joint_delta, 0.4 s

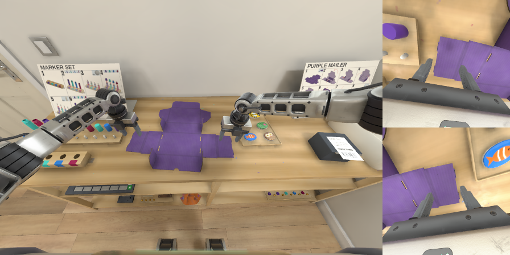R joints 83 36 -111 87 -93 62 -124, 476 -177 857, 1 6 -100, -8 -100 -6, 66. L joints 49 40 -52 74 62 -88 19, 509 289 856, 0 -7 -100, -7 -100 7, 66. Torso joints 471. Base. Head 0 49. Camera 118 0 1341, 66 0 -75, 0 -100 0

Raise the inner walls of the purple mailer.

R498515499514500497498500 L490514504513504501498500 B500500500
